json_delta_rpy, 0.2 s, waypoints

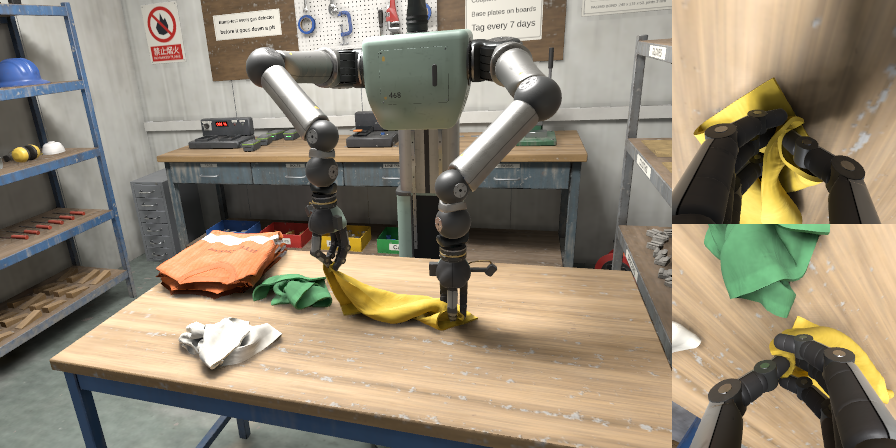R 562 -139 936, 0 0 -100, -81 59 0, 1, tips 0 -3 142, 23 0 143, 0 15 149, -23 0 144. L 564 159 823, -2 -1 -100, 100 8 -2, 3, tips 0 7 142, 23 -6 144, 0 -14 147, -23 -6 144. Base. Camera 1663 291 1449, -89 -33 -33, -32 94 -8

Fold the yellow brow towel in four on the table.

{"right": {"position": {"x": -0.6, "y": 1.9, "z": 8.0}, "rotation": {"roll": 0.2, "pitch": -0.3, "yaw": 0.2}, "grip": 0.00, "thumb": {"thumb_x": 0.0, "thumb_y": 9.5, "thumb_z": -5.0}, "index": {"index_x": 0.0, "index_y": -0.3, "index_z": -0.1}, "middle": {"middle_x": 0.0, "middle_y": -16.7, "middle_z": -6.5}, "ring": {"ring_x": 0.0, "ring_y": -0.5, "ring_z": -0.5}}, "left": {"position": {"x": -1.6, "y": 4.7, "z": 10.0}, "grip": 0.00, "thumb": {"thumb_x": 0.0, "thumb_y": -8.9, "thumb_z": -4.0}, "index": {"index_x": 0.0, "index_y": 2.3, "index_z": -0.9}, "middle": {"middle_x": 0.0, "middle_y": 10.1, "middle_z": -3.4}, "ring": {"ring_x": 0.0, "ring_y": 2.2, "ring_z": -0.9}}, "base": {"forward": -0.1, "left": 0.1, "turn_left": 0.0}}
